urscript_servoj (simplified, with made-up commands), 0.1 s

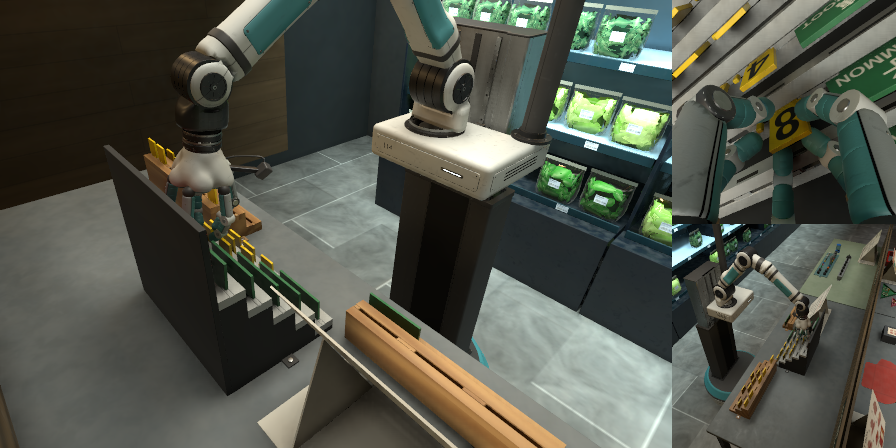R joints 3 31 94 -1 48 -2, 662 -38 202, 13 -3 -99, 99 0 13, 32, tips 0 -26 146, 25 -7 147, 15 18 146, -15 19 146, -27 -6 146. Torso joints 748. Base. Camera 925 573 627, -58 -61 -55, -74 68 3
servoj([0.0575, 0.5341, 1.6375, -0.0236, 0.8359, -0.0379])
rq_move(203)
set_thumb([0.000, -0.026, 0.146])
set_index([0.025, -0.007, 0.147])
set_middle([0.015, 0.018, 0.146])
set_ring([-0.015, 0.019, 0.146])
set_little([-0.027, -0.006, 0.146])
set_torso([0.748])
set_base([0.000, 0.000, 0.0000])

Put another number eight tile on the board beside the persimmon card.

servoj([0.0585, 0.5175, 1.6273, -0.0233, 0.8626, -0.0395])
rq_move(195)
set_thumb([0.000, -0.025, 0.146])
set_index([0.024, -0.007, 0.147])
set_middle([0.017, 0.022, 0.147])
set_ring([-0.016, 0.021, 0.146])
set_little([-0.024, -0.006, 0.147])
